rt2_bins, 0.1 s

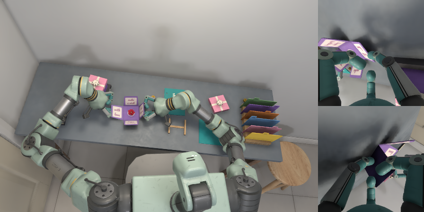R 484 75 818, 3 78 -63, 3 63 78, 10, tips 0 0 147, 17 9 108, -17 10 108. L 492 243 839, -2 -41 -91, 5 91 -41, 10, tips 0 0 146, 16 -10 108, -17 -9 108. Base. Camera -14 144 1929, 43 -12 -90, -6 -99 11

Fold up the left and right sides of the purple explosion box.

0 128 129 128 128 128 127 237 128 128 128 128 128 128 128 128 128 128 125 131 128 128 128 237 128 128 128 128 128 128 128 128 128 128 128 128
